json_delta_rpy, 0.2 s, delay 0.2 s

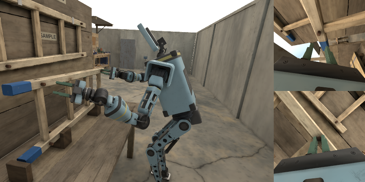R 639 50 390, 86 49 17, 10 -49 87, 14. L 440 754 414, 84 50 22, -9 51 -85, 38. Base. Camera -149 1295 620, 32 -91 -27, -94 -34 6

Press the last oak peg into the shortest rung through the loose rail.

{"right": {"position": {"x": -0.9, "y": -0.5, "z": -0.2}, "grip": 0.00}}
